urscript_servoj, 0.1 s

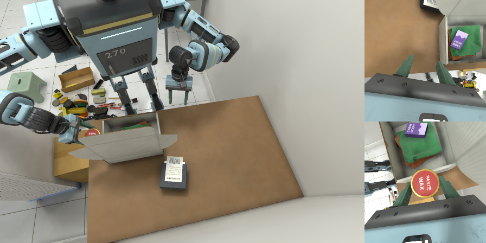R joints 104 82 -99 126 97 -56 -32, 382 -296 145, 16 44 -88, 95 -32 1, 68. L joints 82 40 -60 131 64 -97 49, 419 123 209, 34 -20 -92, -50 -87 0, 58. Torso joints 474. Base. Camera 801 -75 901, -37 22 -90, 44 90 4
servoj([1.8105, 1.4351, -1.7210, 2.1976, 1.6849, -0.9699, -0.5637]) # right
rq_move(96) # right
servoj([1.4286, 0.6958, -1.0525, 2.2793, 1.1125, -1.7007, 0.8598]) # left
rq_move(120) # left
set_torso([0.474])
set_base([0.000, 0.000, 0.0000])

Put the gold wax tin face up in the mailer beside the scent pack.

servoj([1.9012, 1.2952, -1.7566, 2.2521, 1.6672, -1.0146, -0.4498]) # right
rq_move(108) # right
servoj([1.4327, 0.6959, -1.0497, 2.2808, 1.1152, -1.7031, 0.8605]) # left
set_torso([0.473])
set_base([0.000, 0.000, -0.0002])
